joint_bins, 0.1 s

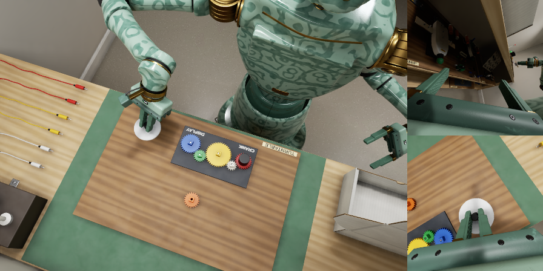R joints 95 76 -74 133 101 -105 -75, 488 -337 897, 42 -11 -90, -28 -96 -2, 14. L joints -18 -4 62 107 -121 126 -91, 234 366 709, 71 -66 -24, -30 -60 74, 110. Torso joints 190. Base. Camera 764 -58 1739, -34 -12 -93, -37 93 1

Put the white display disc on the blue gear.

132 120 132 129 139 127 129 0 128 128 128 128 128 128 128 255 128 128 128 128
